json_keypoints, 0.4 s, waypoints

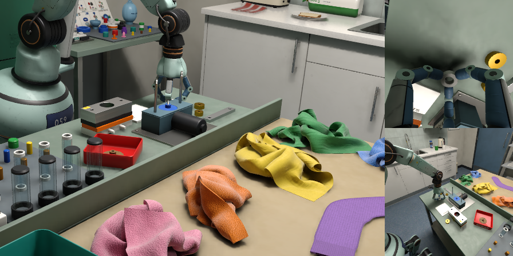R 455 -14 16, 1 0 -100, 98 -18 1, 27, tips 0 -21 132, 19 11 132, -19 11 132. Base. Camera 1171 -1480 570, -37 86 -36, 91 42 6
{"arm": {"points": [454.0, -14.0, 136.5, 431.6, -10.0, 16.3, 477.8, -18.4, 16.6], "thumb": [0.0, -20.6, 131.9], "index": [18.9, 10.5, 131.7], "middle": [-19.3, 10.9, 131.8]}, "base": [0.0, 0.0, 0.000]}

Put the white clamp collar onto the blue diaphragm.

{"arm": {"points": [482.9, -80.4, 258.7, 468.2, -78.4, 138.5, 499.7, -84.4, 138.9], "thumb": [0.0, -17.5, 130.5], "index": [14.4, 8.0, 129.3], "middle": [-14.6, 8.1, 129.5]}, "base": [-0.2, 0.1, 0.000]}
